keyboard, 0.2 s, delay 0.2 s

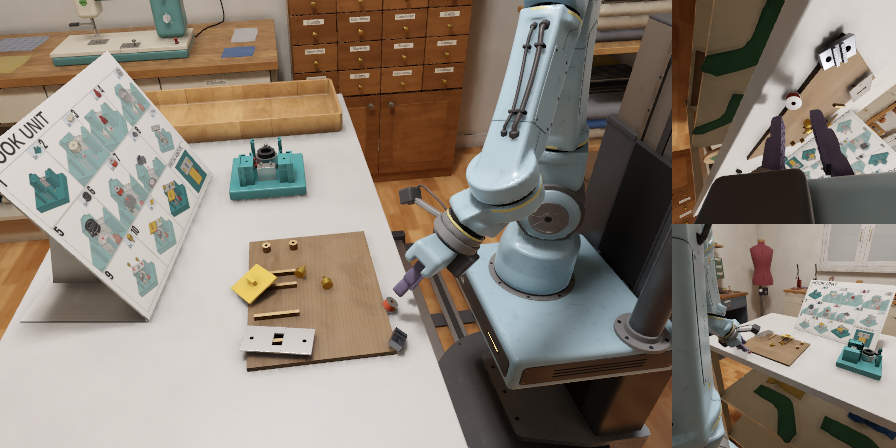R 96 499 543, -57 82 -5, -51 -40 -76, 27. Camera 542, -2 59 81, 100 3 0

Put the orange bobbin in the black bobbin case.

> a5 f6 s1 q1
